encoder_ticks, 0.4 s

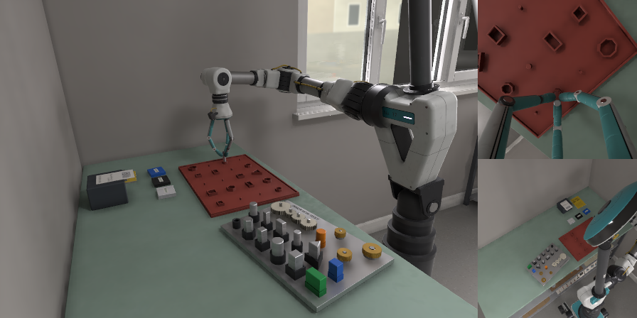R joints 137 78 -118 94 -83 96 -96, 508 -459 890, 0 0 -100, 34 -94 0, 7, tips 0 -10 199, 8 5 199, -9 5 199. Torso joints 206. Base. Camera 806 703 1301, -28 -90 -34, -95 31 -5
3603,2938,702,3115,1103,3145,957,7,0,-10,199,8,5,199,-9,5,199,206,0,0,2048

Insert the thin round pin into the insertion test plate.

3616,2929,714,3108,1112,3169,960,0,0,-2,197,-2,-1,195,1,-1,195,206,0,0,2048
